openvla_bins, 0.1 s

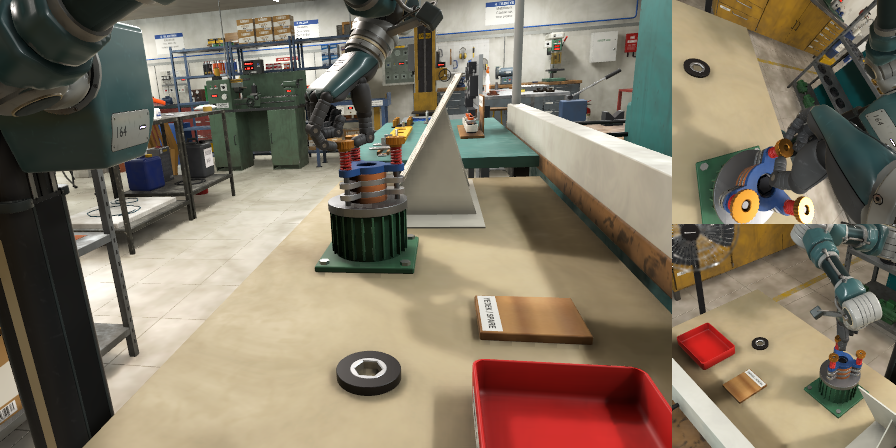R 10 -101 685, 6 96 28, -82 20 -53, 14, tips 18 26 107, 18 66 108, 7 44 74, -10 40 66, -21 39 60. Base. Camera 264, -7 -96 -28

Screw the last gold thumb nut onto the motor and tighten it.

128 128 128 128 128 128 9 129 135 125 129 121 124 128 128 126 128 128 126 128 128 126 128 128 128
